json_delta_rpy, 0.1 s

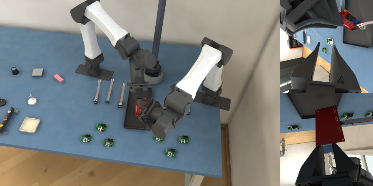R 257 6 107, 65 29 -70, -40 92 1, 19. L 305 43 159, -21 -82 -53, 8 53 -85, 28. Camera 929 220 1028, -61 -19 -77, -30 95 0

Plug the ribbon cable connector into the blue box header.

{"right": {"position": {"x": -0.4, "y": 0.7, "z": 0.3}, "rotation": {"roll": 0.0, "pitch": -0.3, "yaw": 0.0}, "grip": 0.12}, "left": {"grip": 0.37}}
